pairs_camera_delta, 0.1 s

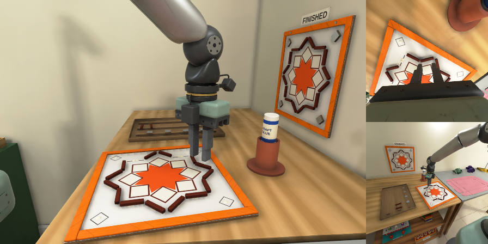R 38 68 462, 0 96 28, 71 20 -68, 24. Base. Camera 1024, -1 -96 -29

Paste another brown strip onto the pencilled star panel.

position x=-12 y=-11 z=+20 rotation rx=-0.6 ry=+8.8 rz=+3.0 | base forward=+0 left=+0 turn_left=+0.0
